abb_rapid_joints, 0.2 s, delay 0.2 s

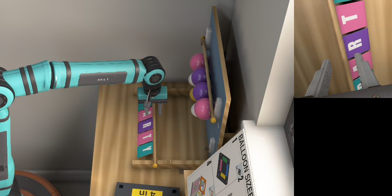R joints -3 4 101 -1 72 -70, 704 34 908, 5 -2 -100, -96 29 -5, 40. Camera 298 -1176 2358, 20 65 -73, 96 -29 1
MoveAbsJ [-3.4,4.2,100.6,-1.1,72.4,-69.6], vmax, fine, tool0;
g_MoveTo 39.7;

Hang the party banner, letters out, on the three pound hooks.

MoveAbsJ [-3.3,5.3,103.7,-1.2,68.1,-69.6], vmax, fine, tool0;
g_MoveTo 20.7;
